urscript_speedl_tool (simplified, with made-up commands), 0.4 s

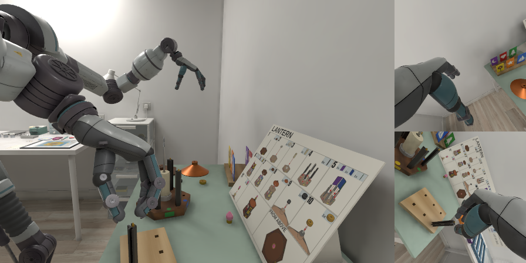R -115 204 344, 19 88 -43, 91 1 42, 16, tips 22 39 153, 34 76 155, 9 76 155. L -43 -28 1228, 0 100 0, -100 0 -7, 119, tips 21 14 152, 30 -130 154, 6 -130 154. Base. Camera 371, 0 18 98, 100 -2 0

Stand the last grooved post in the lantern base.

right: speedl(in_tool([0.047, 0.003, 0.084, -0.02, -0.01, 0.02]), a=5)
right: rq_move(220)
right: set_thumb([0.000, 0.000, 0.000])
right: set_index([0.000, 0.000, 0.000])
right: set_middle([0.000, 0.000, 0.000])
left: speedl(in_tool([0.000, 0.000, 0.000, 0.00, 0.00, 0.00]), a=5)
left: rq_move(0)
left: set_thumb([0.000, 0.000, 0.000])
left: set_index([0.000, 0.000, 0.000])
left: set_middle([0.000, 0.000, 0.000])
set_base([0.000, 0.000, 0.000])
